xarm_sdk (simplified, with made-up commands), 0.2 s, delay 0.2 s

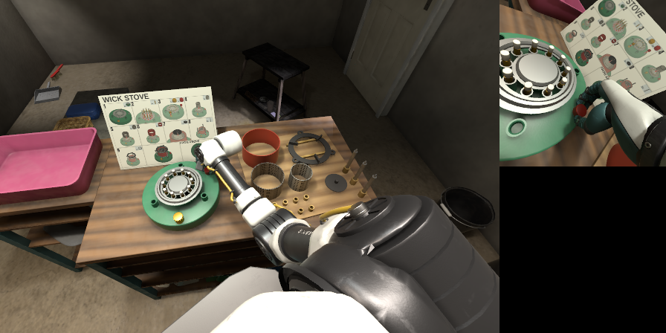R 565 -258 81, 0 3 -100, 98 19 0, 18, tips 16 30 124, 25 64 125, 5 63 125, -10 43 56, -22 41 51. Base. Head -39 52. Camera 51 -50 775, 48 -39 -79, -62 -78 0
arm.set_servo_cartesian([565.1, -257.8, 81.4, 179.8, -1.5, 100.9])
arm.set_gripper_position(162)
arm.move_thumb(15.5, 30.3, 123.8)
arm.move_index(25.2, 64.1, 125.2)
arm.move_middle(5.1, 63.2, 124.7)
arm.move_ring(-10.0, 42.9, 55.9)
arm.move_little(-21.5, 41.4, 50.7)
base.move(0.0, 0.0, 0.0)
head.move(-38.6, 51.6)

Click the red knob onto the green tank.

arm.set_servo_cartesian([564.8, -258.1, 81.6, 179.9, -1.5, 100.9])
arm.set_gripper_position(304)
arm.move_thumb(15.6, 22.0, 124.2)
arm.move_index(24.4, 72.9, 125.4)
arm.move_middle(5.5, 71.8, 124.9)
arm.move_ring(-10.0, 41.4, 58.9)
arm.move_little(-21.5, 40.4, 52.7)
base.move(0.1, -0.1, 0.0)
head.move(-38.5, 51.6)
